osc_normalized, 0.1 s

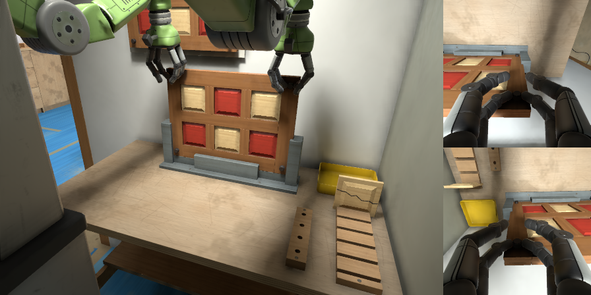R 535 -246 315, 15 1 -99, 0 100 1, 24, tips 19 -20 147, 18 20 147, -18 15 145, -18 -15 145. L 536 115 316, 14 0 -99, 2 100 0, 23, tips 18 20 147, 18 -19 146, -18 -15 146, -18 16 146. Base. Camera -221 -331 470, 86 31 -41, 34 -94 1

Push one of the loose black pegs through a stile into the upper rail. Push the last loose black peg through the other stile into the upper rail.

[0.000, 0.000, 0.000, 0.000, 0.000, 0.000, 0.42, 0.000, -0.031, 0.000, 0.000, 0.030, 0.000, 0.000, 0.051, 0.006, 0.000, -0.053, 0.005, 0.000, 0.000, 0.000, 0.000, 0.000, 0.000, 0.42, 0.000, 0.031, 0.000, 0.000, -0.037, 0.000, 0.000, -0.058, 0.000, 0.000, 0.059, 0.000, 0.000, 0.000, 0.000]
